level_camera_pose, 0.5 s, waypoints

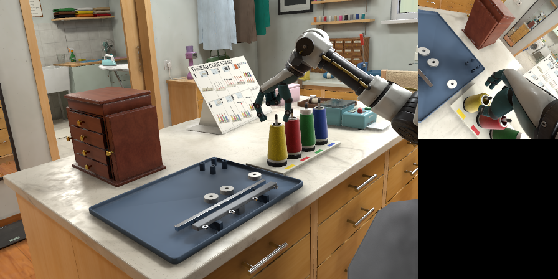R 166 259 1027, 1 100 0, -89 0 45, 49, tips 15 15 124, 24 79 125, 7 79 125, -10 41 65, -22 39 60. Base. Camera 416, -2 29 96, 100 7 0
R541565507501600500411500545049t500500500i500500500m500500500r500500500l500500500 B500500500

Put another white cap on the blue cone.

R526579491501600500406500534049r500499500
